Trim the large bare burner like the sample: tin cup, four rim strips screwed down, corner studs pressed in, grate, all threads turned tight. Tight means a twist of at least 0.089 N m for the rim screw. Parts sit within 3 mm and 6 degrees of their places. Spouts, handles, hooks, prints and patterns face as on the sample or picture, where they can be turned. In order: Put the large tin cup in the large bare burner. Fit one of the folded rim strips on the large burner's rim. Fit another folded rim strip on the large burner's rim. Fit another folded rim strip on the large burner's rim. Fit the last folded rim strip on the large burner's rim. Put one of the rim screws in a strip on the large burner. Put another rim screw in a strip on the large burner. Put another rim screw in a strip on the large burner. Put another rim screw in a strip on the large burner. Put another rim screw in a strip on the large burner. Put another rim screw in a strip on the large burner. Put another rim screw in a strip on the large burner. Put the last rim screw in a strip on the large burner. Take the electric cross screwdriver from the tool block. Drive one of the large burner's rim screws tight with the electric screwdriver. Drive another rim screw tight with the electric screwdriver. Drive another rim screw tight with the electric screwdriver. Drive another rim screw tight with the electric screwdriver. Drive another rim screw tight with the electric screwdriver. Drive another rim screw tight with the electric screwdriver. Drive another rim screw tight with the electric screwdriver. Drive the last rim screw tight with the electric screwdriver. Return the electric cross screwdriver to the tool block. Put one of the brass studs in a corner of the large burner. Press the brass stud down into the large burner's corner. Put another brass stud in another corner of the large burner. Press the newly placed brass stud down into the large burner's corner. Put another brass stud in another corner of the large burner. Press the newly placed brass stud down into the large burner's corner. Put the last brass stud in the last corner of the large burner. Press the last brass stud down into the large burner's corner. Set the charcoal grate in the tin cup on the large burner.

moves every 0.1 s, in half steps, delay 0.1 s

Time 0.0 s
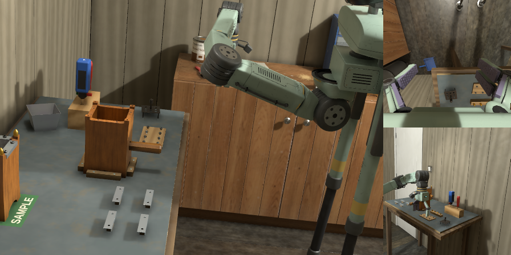C523 R543662740500600500494500400120e533621653

hold
B503501502
B512502507
B524505514
B536508520
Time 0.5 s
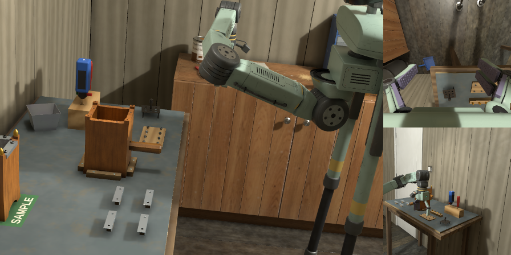C523 R537662737500600500496500400120e528621649

B546510526
B553512531
B559514534
B564515537
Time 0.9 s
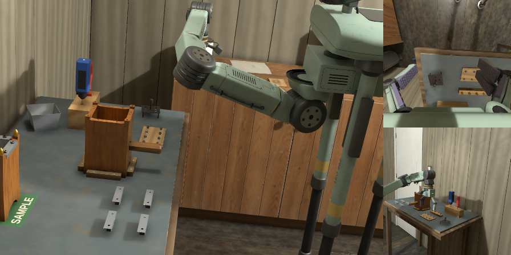C523 R508662720500600500504500400120e507621632

B564515537
B564515537
B560514535
B553512532
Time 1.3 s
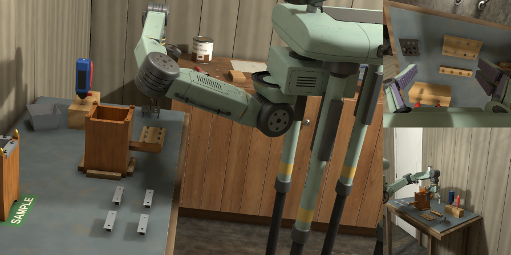C523 R475662696500600500515500401120e484621609

B545510527
B537508522
B526506515
B514503508
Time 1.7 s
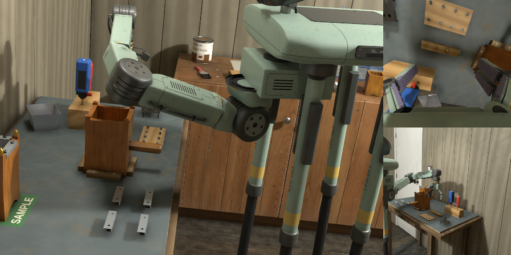C523 R456662680500600500522500402120e471621593

hold
hold
hold
hold
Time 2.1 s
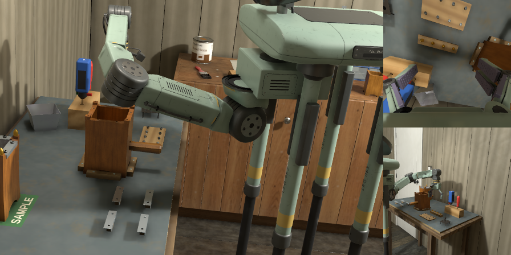C523 R456662680500600500522500403120e471621593

hold
hold
R494488501500494500460
R488476502500486500460
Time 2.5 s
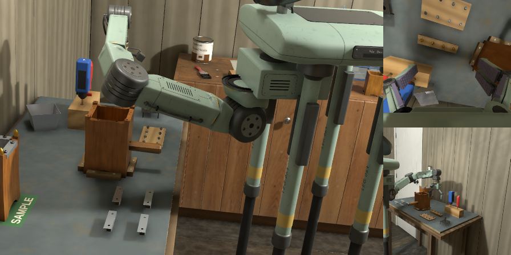C523 R455661680500600500524500403119e471620593

R480460505500476500460
R475448507500468500460
R471440508500464500460
R469440506500462500460
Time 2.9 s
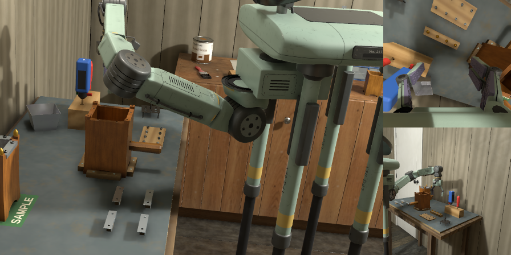C523 R450651681500600500544500410088e472614597

R467442506500462500460
R463446507500464500500
R459458509500464502500
R453468510500464502500
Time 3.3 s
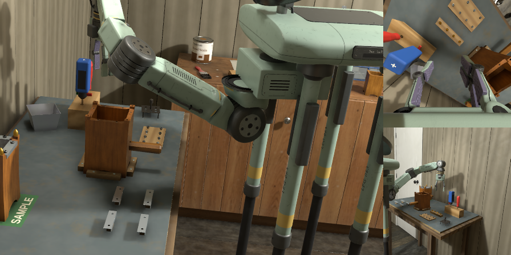C523 R442639682500600500567500426051e473607603

R447480511500464500500
R443490511500464500500
R437498512500464502500
R435500512500464502500
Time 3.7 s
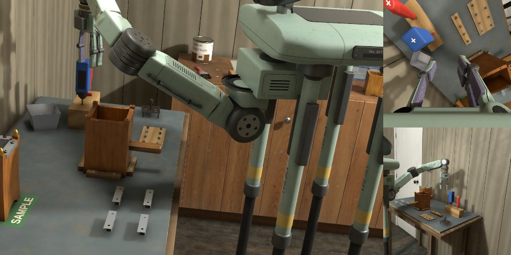C523 R430636685501600500584500446048e472605611

R433500515500464502500
R433500515500464502500
R433502515498462502500
R435504512498462502500
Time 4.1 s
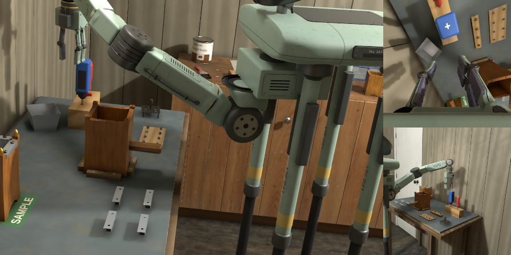C523 R416636687501600500596499471048e470606623

R439506512500464502500
R447512511500464502500
R453526510500464502500
R459538509500464502500
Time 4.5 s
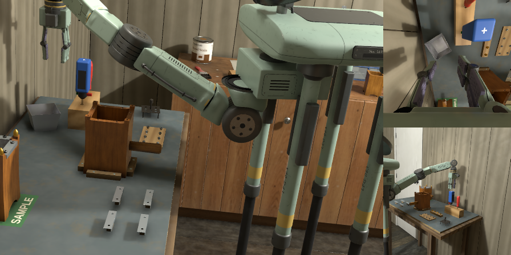C523 R404639690501600500600499498048e469610636

R467552506500464502500
R477558507500464502500
R482564502500464500500
R486564502500466500500
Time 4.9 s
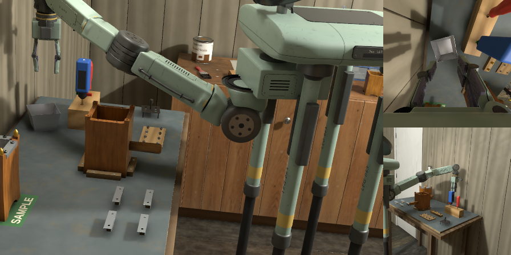C523 R398651691500600500597500525048e466615637

R490566501500470500500
R492566503500478500500
R496572501500486500500
R498576500
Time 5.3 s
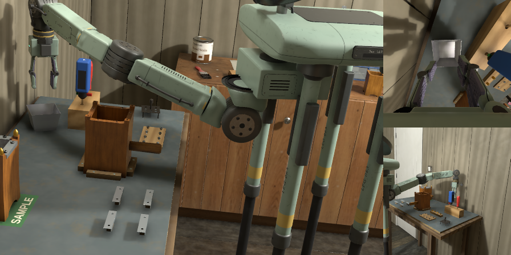C523 R397666691500600500591500542048e464622633

R500562500
R500538500
R500516500
R500504500
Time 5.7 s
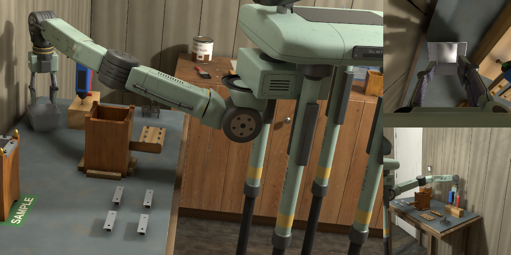C523 R397675691500600500591500542048e462625630

hold
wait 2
R498510500
R498522498
R498538498
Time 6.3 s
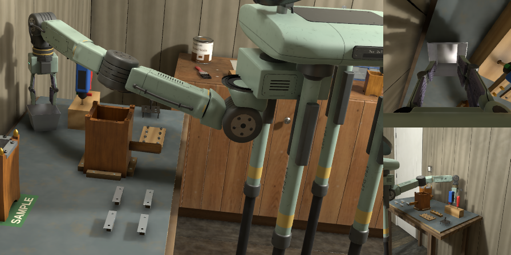C523 R396677691500600500591500542048e462627630

R498544498
R498540500
R500528500500500502520
R502514500
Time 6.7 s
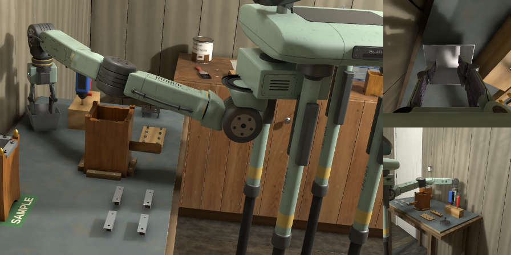C523 R396685691500600500591500542048e461630628

R500504500500500500500
hold
hold
hold
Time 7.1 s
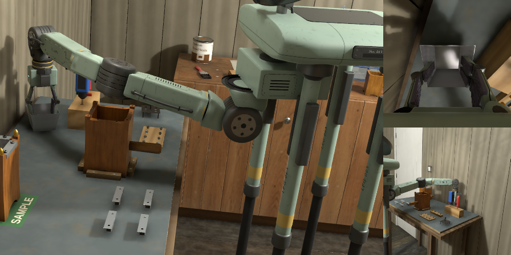C523 R396686691500600500591500542064e461630628

hold
hold
hold
hold
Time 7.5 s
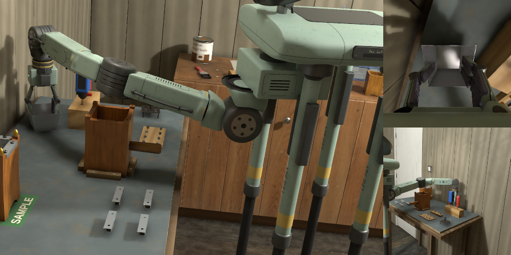C523 R396686691500600500591500542065e461630628

R500488502
R500470502
R500440500
R502418498
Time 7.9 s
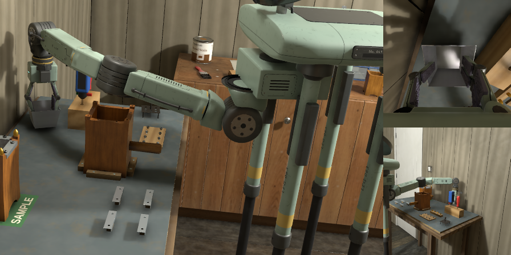C523 R396679691500600500591500542065e462627629

R503404494
R508400485
R521416459500508500500
R536442431500518500500
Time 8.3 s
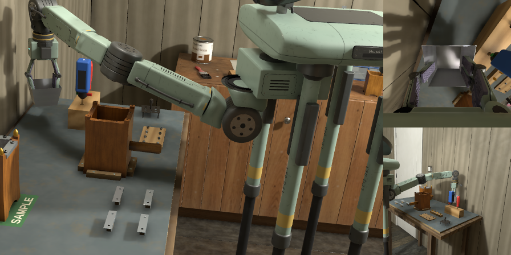C523 R399659687500600500592500540065e465618628

R541456414500522500500
R547460409500522498500
R547464409500520498500
R547464407500522498500e540470406
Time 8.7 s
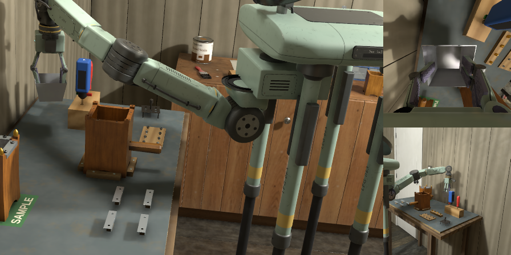C523 R408650669499600500597501525065e470611606

R549464407500522498500
R547464411500520498500
R547464409500520498500
R545464412500520498500
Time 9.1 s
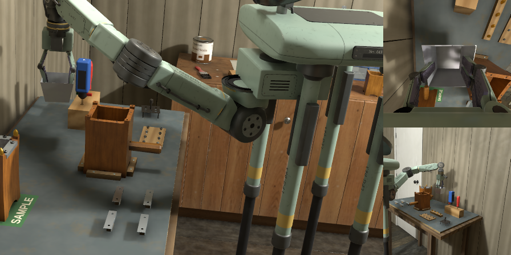C523 R418642649499600500600501510065e480606588

R540472422500518498500
R534482433500516498500
R524492451500512498500
R516496466500508498500
